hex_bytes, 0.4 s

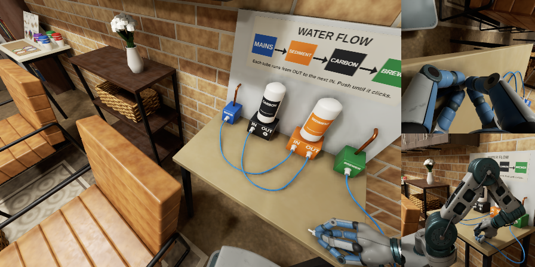R 401 631 146, -61 69 39, -4 -51 86, 11, tips 0 -20 156, 7 0 157, 0 10 158, -21 0 156. Base. Camera 656, 0 72 70, 100 0 0

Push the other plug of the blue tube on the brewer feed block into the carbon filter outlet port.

86988278A7F27F1815FFF8007E58118238008248008238237DD800813800800800
